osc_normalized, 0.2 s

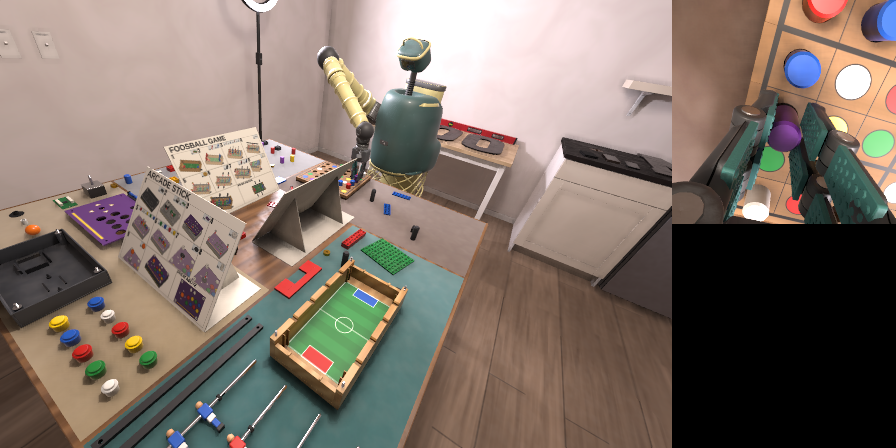R 602 138 64, 0 1 -100, 26 -97 -1, 22. Base. Camera 1702 946 667, -64 -52 -56, -69 71 13

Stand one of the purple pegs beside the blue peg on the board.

[0.001, 0.000, -0.045, 0.000, 0.000, 0.000, 0.71, 0.000, 0.000, 0.000]
